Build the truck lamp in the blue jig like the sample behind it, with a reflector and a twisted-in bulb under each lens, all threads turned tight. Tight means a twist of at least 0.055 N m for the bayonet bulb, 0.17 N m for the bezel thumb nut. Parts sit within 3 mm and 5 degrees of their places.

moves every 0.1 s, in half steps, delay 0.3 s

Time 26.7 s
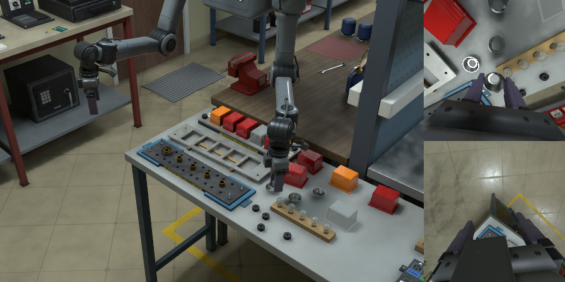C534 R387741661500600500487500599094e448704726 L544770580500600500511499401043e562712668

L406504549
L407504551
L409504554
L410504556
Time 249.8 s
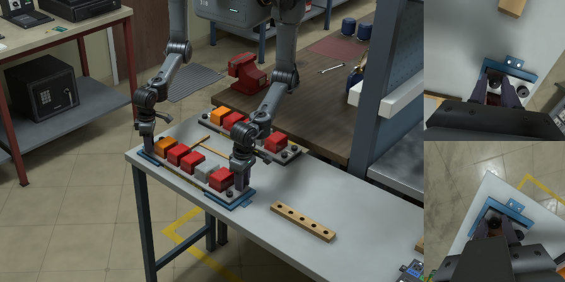C534 R436782652500600500484500599032e463720738 L522782592500600499461499408031e565719671

R500500500500392500500 L497500499498392501500
R500500500500392500500 L500500500498392501500
R500500500500392500500 L502500499500392500500
R500498500500392500500 L500500500500392500500
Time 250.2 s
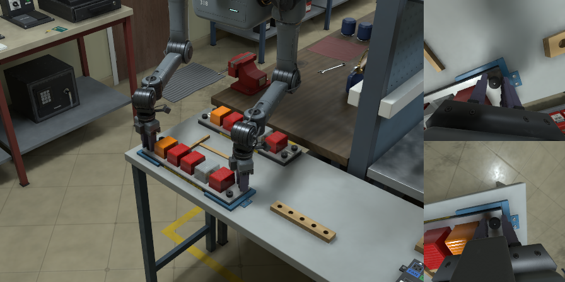C534 R436782652500600500416500554032e463720738 L522782592500600499542499409031e566719671

R499500498500394500500 L500500500498394501500
R500500500500392500500 L500500500498392501500e491500479
R500500500500392500500 L500500500500392500500
R499500498500392500500e481496474 L499500498500392500500
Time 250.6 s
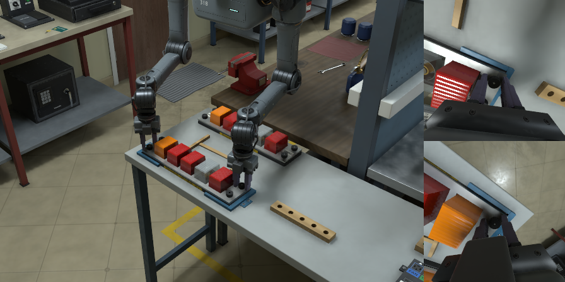C534 R436782652500600500403500475032e462720736 L522782592500600499595499469031e566719670

R500500500500392500500 L500500500500392500500
R500498500500392500500 L500498500500392500500
R500500500502392499500e489498483 L501500502500392500500
R500502500502392499500e497500492 L500500500498392501500e492500491
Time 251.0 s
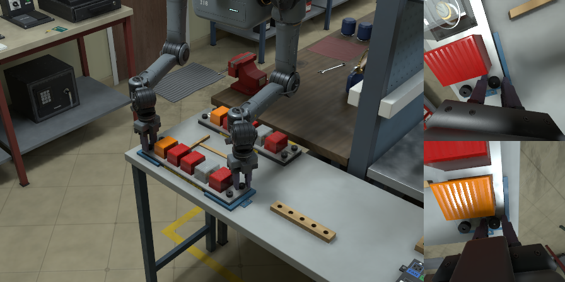C534 R436782652500600500453499412032e458719731 L523782592501600499587500550031e563719665

R500500500500392500500e502500499 L500502500500392500500e499500498
R501500502500392500500e501502502 L503502501500392500500e501500497
R503500501500392500500e501500502 L502498499498392501500e500500500
R500500500500392500500e499500498 L497498499498392501500e500500500
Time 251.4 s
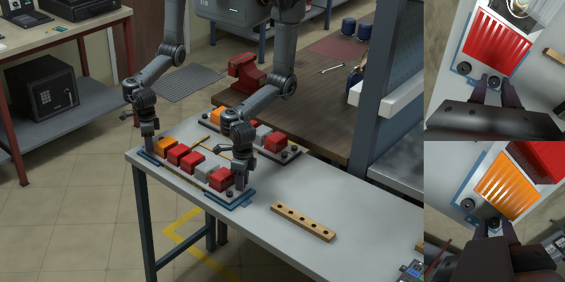C534 R436782652500600500534500406032e456719729 L522782592501600499522501598031e561720662

R500500500500392500500e499500498 L498500501500392500500e499500498
R500500500500390500500e500500500 L500500500500390500500e500500500
R500500500500390500500e495500496 L502500499498390501500e498500501
R500500500500416500500 L500500500498416501500
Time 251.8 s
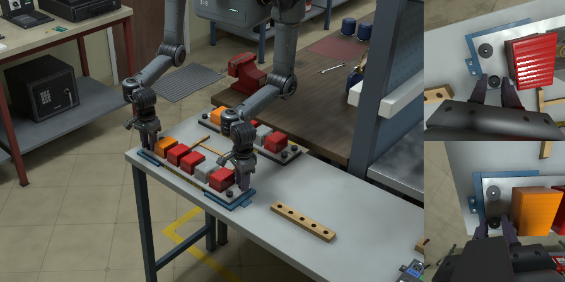C534 R436782652500600500592500461032e456718729 L522782592501600499443501582031e561719662

R500500500500460500500 L497500499500460500500e497500499
Re501500502
R501500502 L503500501500500500500
L503500501
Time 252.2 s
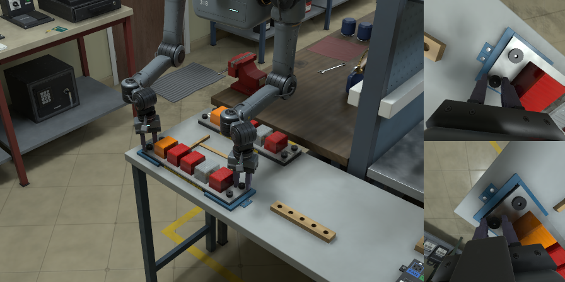C534 R436782652500600500596500528032e454718728 L522782592500600499404501527031e560719662

hold
hold
hold
hold
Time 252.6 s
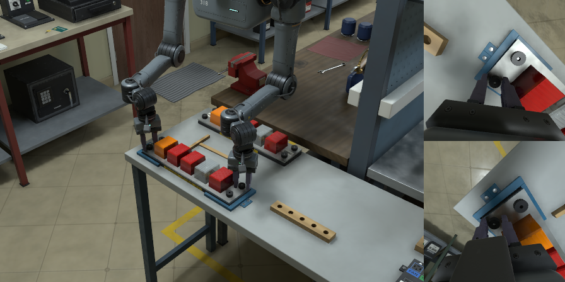C534 R436782652500600500596500529032e455718728 L523782592500600499403501526031e560720662

R499502498 L500502500
hold
hold
hold
R501500502500500500485 L500500500500500500486
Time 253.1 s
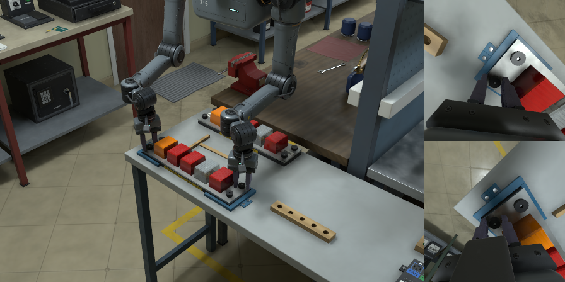C534 R436783652500600500596500529032e455718728 L523783592501600499404501526031e560720663

hold
R500500500
hold
hold
hold
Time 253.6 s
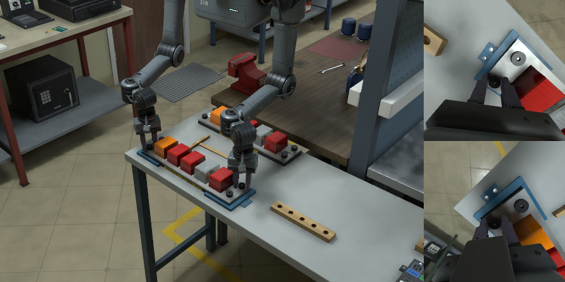C534 R436783652500600500596500529023e455718728 L522783592500600499404501526025e560720663

R500500500500508500494 L500500500500508500493
R499500498500546500500 L500500500500546500504
R499500498500586500500 L500500500502586499500
R500500500500604500500 L500500500502606499500
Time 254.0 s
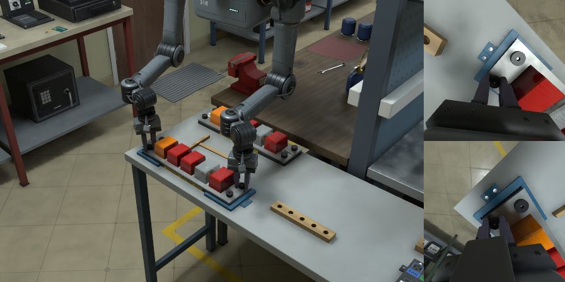C534 R436783652500600500596500527022e455718728 L522783592500600499404501529023e560720663

R500500500500608500500 L500500500500610500500
R501500502500608500500 L501500502500608500500
R501500502500608500500 L501500502499608498500
R501500502500608500500 L501500502499610498500
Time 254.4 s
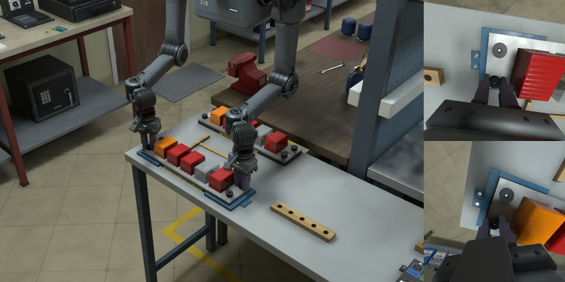C534 R436783652500600500590500456022e459719732 L522783592500600500448501585023e563719666

R501500502500610500500 L501500502501610497500
R501500502500608500500 L500500500502608499500
R501500502500608500500 L500500500502608499500
R500500500500608500500 L501498502502608499500
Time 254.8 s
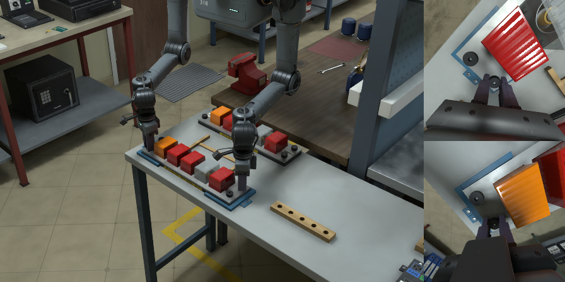C534 R436783652500600500527500404022e462719736 L523783592501600499528501596023e566719669

R500500500500608500500 L501498502502608499500
R500500500500608500500 L500498500502608499500
R500500500500608500500 L500498500502608499500
R501498502500606500500 L500498500501608497500
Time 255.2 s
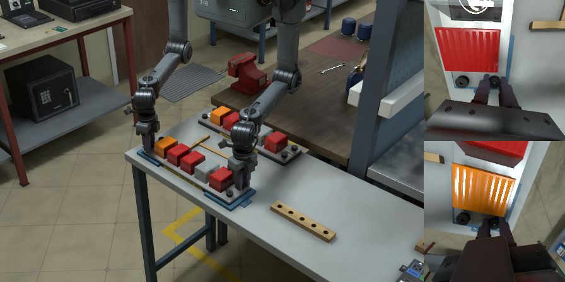C534 R436783652500600500447500415022e463720738 L523783592501600499590500544023e566719671

R501498502500608500500 L502498499501608497500
R500498500500608500500 L502498499501608497500
R500498500500608500500 L502498499501608497500
R500498500500608500500 L502498499501608497500
